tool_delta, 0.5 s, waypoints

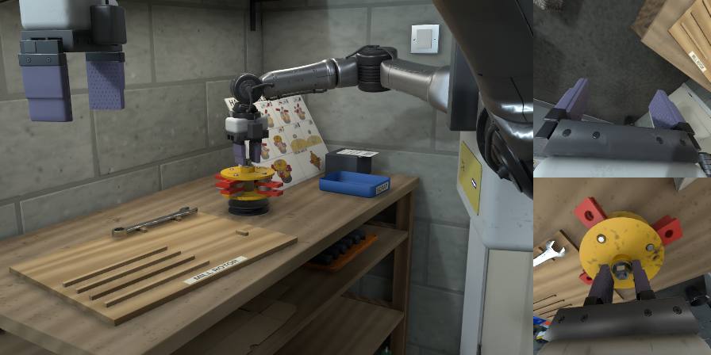R -51 269 1336, 0 100 0, 83 0 55, 31. L -188 52 553, 0 100 0, 21 0 98, 94. Base. Camera 404, 0 23 97, 100 1 0

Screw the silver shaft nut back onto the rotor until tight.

R500500501500500439469 L500500500
